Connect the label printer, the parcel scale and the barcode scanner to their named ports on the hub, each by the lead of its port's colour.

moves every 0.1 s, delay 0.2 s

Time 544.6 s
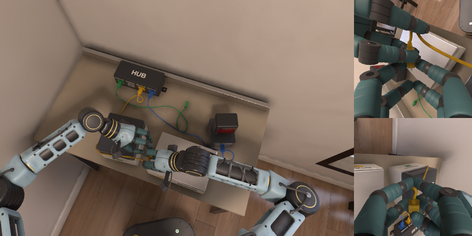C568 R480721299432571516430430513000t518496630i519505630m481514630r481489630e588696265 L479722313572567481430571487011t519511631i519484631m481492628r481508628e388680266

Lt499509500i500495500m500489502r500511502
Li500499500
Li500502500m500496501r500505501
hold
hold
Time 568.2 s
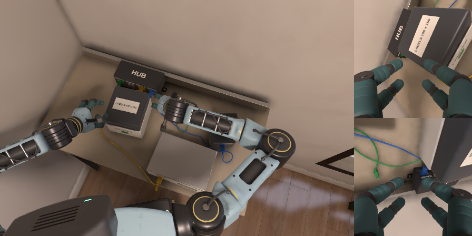C568 R491737359473584546409462516023t519480631i519520631m481519631r481481631e573682297 L433722347534568565513565425030t519523631i519477631m481477631r481523631e349685270

R486532492485490526500t500508497i500487495m500487495r500514495 L511493502508535504500
R486530494487491524500t500502500i500498500m500499500r500501500 L511493502508535504500
R485528495489493520500t500510496i500483493m500483493r500517493 L511493502508535505500
R484523497493496514500t500497502i500503502m500503502r500496502 L511492502508535505500
R483517499t500497502i500505502m500505502r500494502 L511492502508536505500
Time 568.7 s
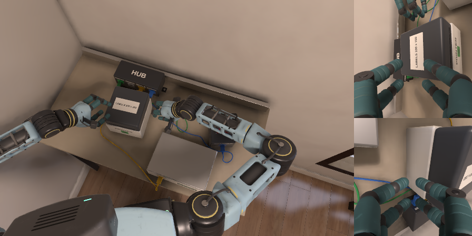C568 R484750355439577521425436515008t519487630i519511629m481511629r481490629e573687296 L438720348558566548472572436030t519523631i519477631m481477631r481523631e349681271

R483511500 L512493501508536505500e517503520
R484506501 L513493501508536505500
R485503501 L513492502508536504500
R486500502 L513492502508536504500
R486500502 L513492501508536504500
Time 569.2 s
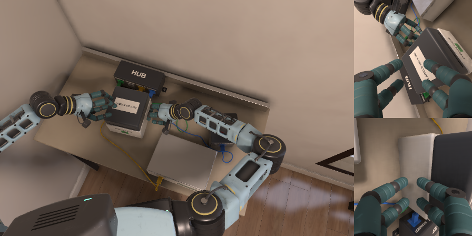C568 R477757355432572516430430517013t519485631i519514631m481514631r481485631e569692299 L443718349571567522441574467030t519523631i519477631m481477631r481523631e356682279

R485500503i500503501m500503501 L512493501507533505500
R486501502i500506502m500506502 L508495501505524503500
Ri500509504m500509504
Ri500512505m500512505
Ri500514506m500514506
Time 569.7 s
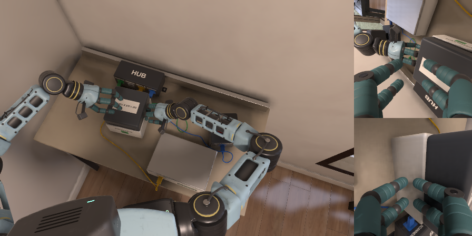C568 R475756355432571517431430517006t519485631i519507627m481507627r481485631e567693300 L449715349571570496430571503030t519523631i519477631m481477631r481523631e367682288

Ri500517506m500517506
Ri500519507m500519507
Ri500521507m500521507
Ri500522507m500523507 L497501500500500500500
Ri500524507m500524507 L495501501
Ri500525507m500525507 L494502502
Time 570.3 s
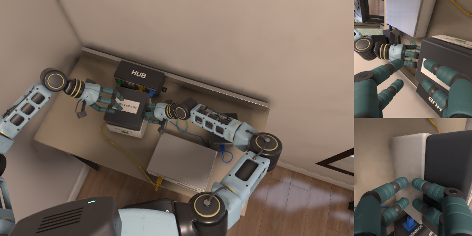C568 R475756355432571517431430517006t519485631i519507628m481507628r481485631e567693300 L449715349571570495430571505030t519523631i519477631m481477631r481523631e367682288

Ri500525506m500525506 L494501501
Ri500525506m500525506
Ri500524505m500525505
Ri500524505
Rm500523504
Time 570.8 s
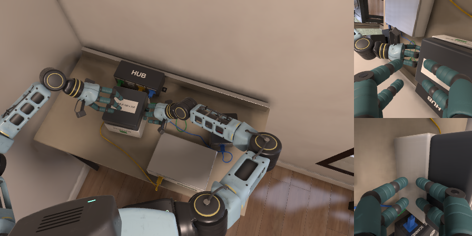C568 R474757356432572517430430517012t519485631i519513631m481513631r481485631e567693300 L448715349571571495430571505030t519523631i519477631m481477631r481523631e367683288

hold
hold
hold
Ri500519502m500519502
Ri500517502m500517502
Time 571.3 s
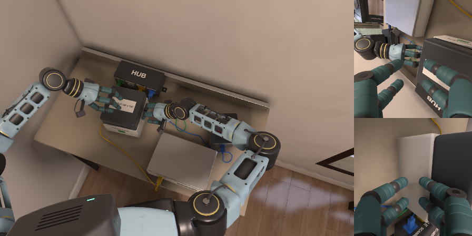C568 R474757356432572516430430517017t519485631i519518633m481518633r481485631e566693301 L448715350571571495430571505030t519523631i519477631m481477631r481523631e367682288

Rm500515501
Ri500514501m500514501
Ri500513501m500512501
R499495499i500512501m500511501 L508501498
R507492497i500511501m500510501 L525505497e514498509
R516486498t500497500i500513500m500513501r500497500 L542508496
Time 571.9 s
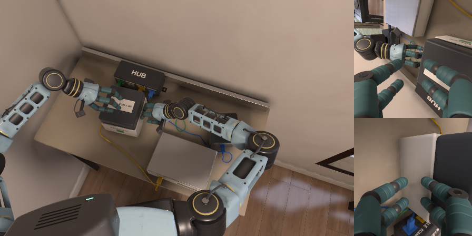C568 R473757356433572516430431517019t519485631i519520633m481520632r481485631e566693301 L448715350571570495430571505030t519523631i519477631m481477631r481523631e367682288

R525479501m500510501e515485490 L552509495
R533479510498500495500t500493500i500504499m500504499r500492500 L555510495
R538483520495500486500i500495498m500495498 L556510495
R540490528492500478500i500492499m500492498r500495500 L555510495501499500500
R541494533490500473500i500493499 L554510496
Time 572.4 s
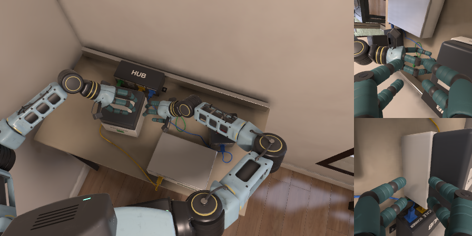C568 R482751357434574516428432517035t519480631i519531633m481531633r481480631e571688298 L466719349571571494430571505030t519523631i519477631m481477631r481523631e378683294

R542496534489500472500 L544508496
R543496534489500471500 L528505497
R542496534489500471500 L512501497
R540497533490501470500i500499500
R535502529491501472500
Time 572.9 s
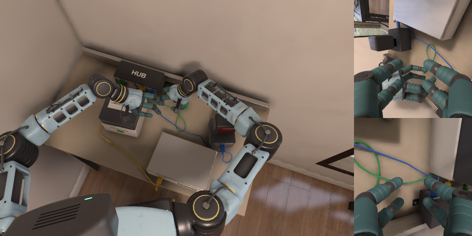C568 R500750371465594504409465524031t519477631i519524631m481524631r481477631e561684308 L484722348571571495429571505030t519523631i519477631m481477631r481523631e390684297

R530511524493501477500
R522515516495500484500
R513511509
R506505503
hold
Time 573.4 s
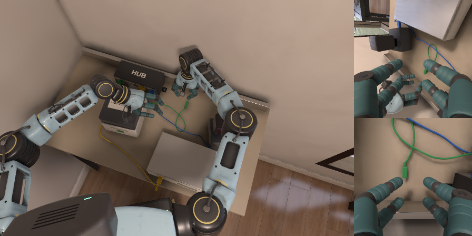C568 R514753382496600493404498526030t519477631i519523631m481524631r481477631e546683317 L484722348571571495430571505030t519523631i519477631m481477631r481523631e390684297

hold
hold
R499499499500500499500
hold
L500499498
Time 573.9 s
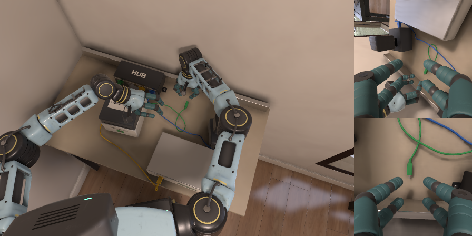C568 R515754383498600493404500526030t519477631i519523631m481524631r481477631e545683317 L485722348571571495430571505030t519523631i519477631m481477631r481523631e390684297

L501498497
L502498497
hold
hold
hold
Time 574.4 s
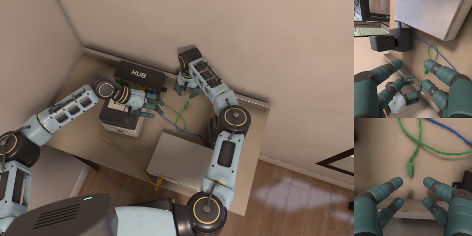C568 R515754383499600493404501526030t519477631i519523631m481524631r481477631e545683317 L485722347571571495430571505030t519523631i519477631m481477631r481523631e390684297

R502512498501502500500t500503500i500496500m500496500r500504500
R505525498501504500500t500507498i500491498m500491498r500509498e495509500
R507534498501505500500t500503500i500497500m500496500r500503500e492512500 Le501497501
R506533498501504500500t500509497i500487496m500487496r500512496
R504527498t500498501i500502501m500501501r500498501
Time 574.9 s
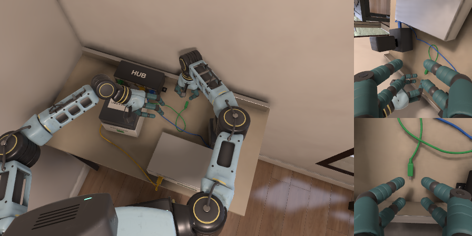C568 R516760383498600493404500529020t519482630i519518631m481518631r481482630e544686317 L485722347571571495430571505030t519523631i519477631m481477631r481523631e390684297

R502521498i500503501m500503501
R500517498
R500515498
R499510498
hold
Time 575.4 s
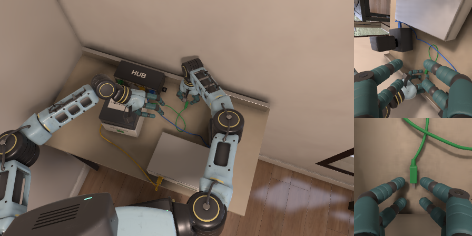C568 R517770383498600494405500531022t519480631i519519631m481519631r481481631e541690317 L485722347571571496430571505030t519523631i519477631m481477631r481523631e390683298

hold
Rt500506500i500494500m500495500r500505500
hold
Rt500506500m500495500r500505500
Rt500506500i500494500m500495500r500505500
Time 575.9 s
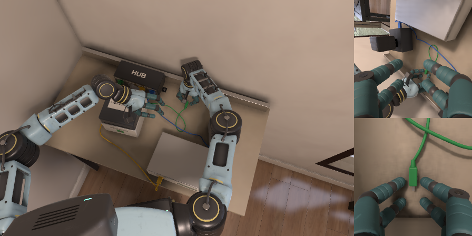C568 R517771383498600494405500531014t519485631i519515631m481516631r481484631e541690317 L485722347571571496430571505030t519523631i519477631m481477631r481523631e390683298

Rt500506500i500494500m500495500r500505500
Rt500501500i500499500m500495500r500505500
Rm500495500r500505500
Rm500495500r500505500
Rm500495500r500505500
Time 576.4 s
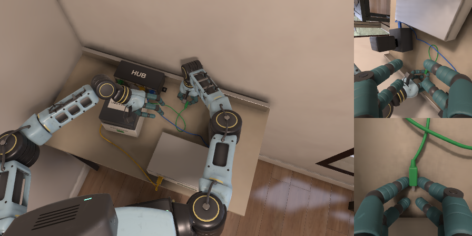C568 R517771383498600494405500531010t519488632i519514632m481510631r481489631e541690317 L485722347571571495430571505030t519523631i519477631m481477631r481523631e390683298

Rm500495500r500505500
Rt500507497i500491496m500494497r500506497
Rt500515493i500478489m500483490r500517490
Rt500522488i500468480m500472480r500528480
Rt500523488i500466479m500471479r500530479
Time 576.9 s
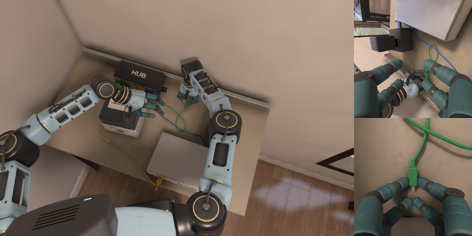C568 R517771383498600494405500531007t519489631i519512631m481505630r481494630e541691317 L485722347571571495430571505030t519523631i519477631m481477631r481523631e390683298

Rt500522488r500529480
hold
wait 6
R498478497
R496458495500500502500
R492447490499497508500
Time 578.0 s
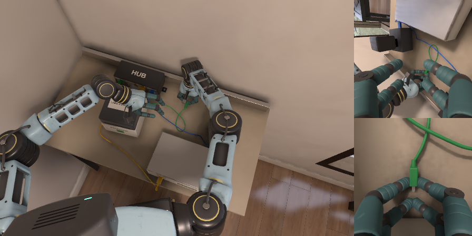C568 R517771382498600494405500531005t519490630i519512631m481505630r481495630e541690317 L485722347571571495430571505030t519523631i519477631m481477631r481523631e390683298

R488451483498494516500
R483458478497491523500
R480463475497489527500e529494485
R477465473497488529500
R476465472497488530500
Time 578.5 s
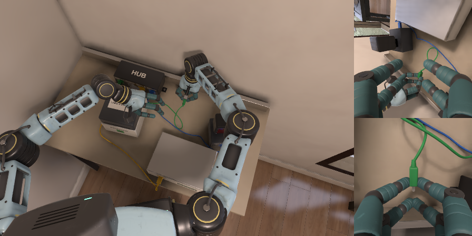C568 R513753377481598491405484525005t519490630i519512631m481505630r481495630e555684312 L485722347571571495430571505030t519523631i519477631m481477631r481523631e390683298

R476466471497488530500
R476466472497487530500
R476467471497487531500
R477468473497488529500
R483477481498492521500
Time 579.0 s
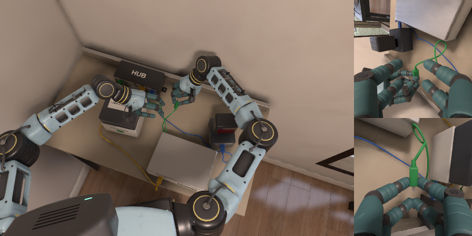C568 R503739366446582481416447511005t519490630i519512631m481505630r481495630e564685306 L485722347571571495430571505030t519523631i519477631m481477631r481523631e390683298

R490486489499495512500
R496494495499498505500
hold
hold
hold
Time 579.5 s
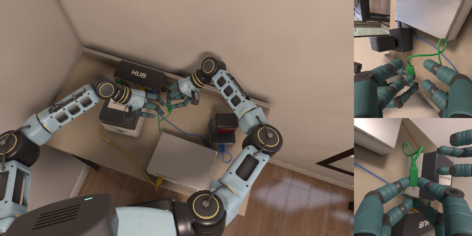C568 R497732360431567474429430505005t519490630i519512631m481505630r481495630e565686304 L485722347571571495430571505030t519523631i519477631m481477631r481523631e390683298

hold
R499500499
R498500499
hold
R498500498
R499500498
hold
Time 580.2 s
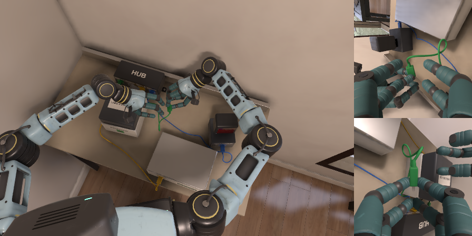C568 R497732360431567473429429505005t519490630i519512631m481505630r481495630e565687304 L485722347571571495430571505030t519523631i519477631m481477631r481523631e390683298

hold
L505503498495497501500t500501500i500498500m500498500r500502500
L512506498489493503500
Rt499521489i500466478 L517509498485491504500t500501500m500499500
L519509499484490504500
L516510498489492502500
